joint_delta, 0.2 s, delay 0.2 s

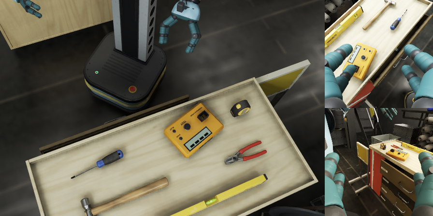R joints 22 30 -2 118 121 -85 41, 371 -89 1114, -18 98 -7, 98 19 7, 112, tips 19 -66 131, 19 66 131, -19 66 131, -19 -66 131. L joints 88 119 -45 137 -80 76 -69, 362 407 1171, 73 9 -67, 0 -99 -13, 74, tips 19 44 131, 19 -46 131, -19 -46 131, -19 46 131. Torso joints 653. Camera 1000 600 2083, -41 -13 -90, -44 90 7

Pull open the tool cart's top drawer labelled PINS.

R500500501502501500501500 L322291483483342571541469t500483500i500517500m500517500r500483500
